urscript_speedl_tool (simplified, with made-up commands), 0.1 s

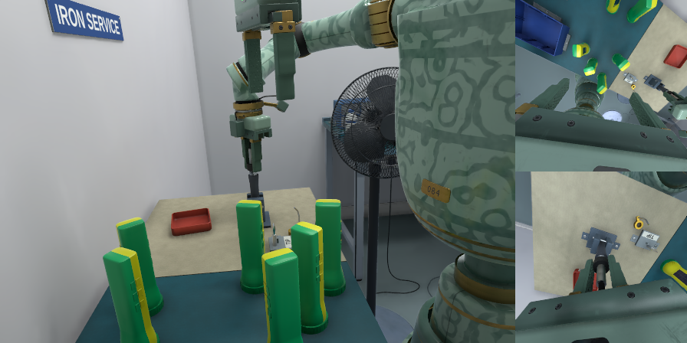R -30 250 821, 0 100 0, 55 0 -84, 26. L 12 41 485, 0 100 0, -29 0 96, 110. Base. Camera 400, -2 31 95, 100 7 0

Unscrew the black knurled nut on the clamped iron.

right: speedl(in_tool([-0.003, 0.000, 0.004, 0.01, -0.01, -2.02]), a=5)
right: rq_move(255)
left: speedl(in_tool([0.000, 0.000, 0.000, 0.00, 0.00, 0.00]), a=5)
left: rq_move(0)
set_base([0.000, 0.000, 0.00])
